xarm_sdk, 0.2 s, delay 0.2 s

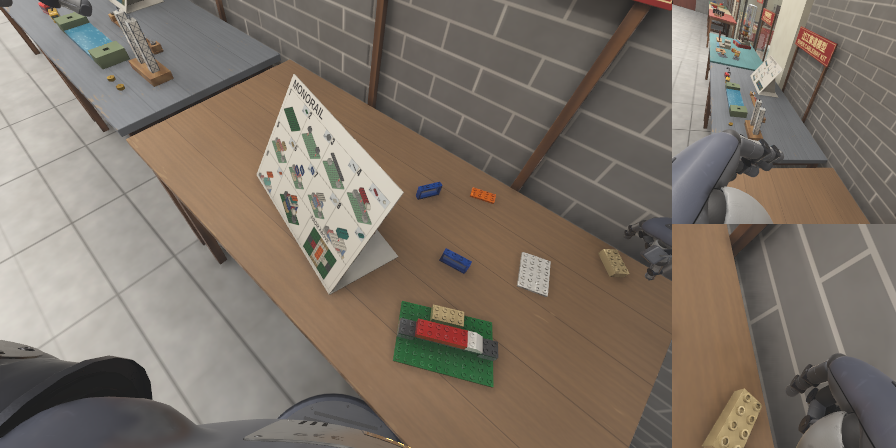R 601 -557 68, 5 -25 -97, 98 18 0, 58, tips 15 -3 125, 15 96 126, 7 43 74, -10 40 66, -21 39 59. L 420 368 560, 73 -39 -56, -52 -85 -8, 96, tips 15 12 123, 21 -106 124, 4 -106 125, -13 -107 122, -28 -104 102. Base. Head 13 55. Camera 120 16 681, 55 12 -82, 22 -98 0
right.set_servo_cartesian([600.9, -556.9, 67.8, 180.0, 15.0, 100.3])
right.set_gripper_position(511)
right.move_thumb(15.2, -3.1, 124.7)
right.move_index(14.7, 96.3, 125.5)
right.move_middle(6.6, 43.1, 73.7)
right.move_ring(-9.9, 40.2, 66.1)
right.move_little(-21.4, 39.3, 59.2)
left.set_servo_cartesian([419.7, 368.3, 560.1, -171.5, -55.8, -38.3])
left.set_gripper_position(850)
left.move_thumb(15.0, 12.0, 123.1)
left.move_index(21.1, -105.6, 124.2)
left.move_middle(4.0, -106.2, 125.3)
left.move_ring(-12.6, -106.9, 121.5)
left.move_little(-28.2, -104.4, 102.2)
base.move(0.0, 0.0, 0.0)
head.move(12.6, 55.4)

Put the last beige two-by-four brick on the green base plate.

right.set_servo_cartesian([604.2, -545.9, 58.2, 180.0, 15.0, 100.4])
right.set_gripper_position(468)
right.move_thumb(15.3, -0.6, 124.8)
right.move_index(14.8, 91.4, 125.6)
right.move_middle(6.6, 43.6, 73.2)
right.move_ring(-10.0, 40.3, 65.6)
right.move_little(-21.1, 39.5, 59.3)
left.set_servo_cartesian([420.0, 368.3, 559.9, -171.5, -55.8, -38.3])
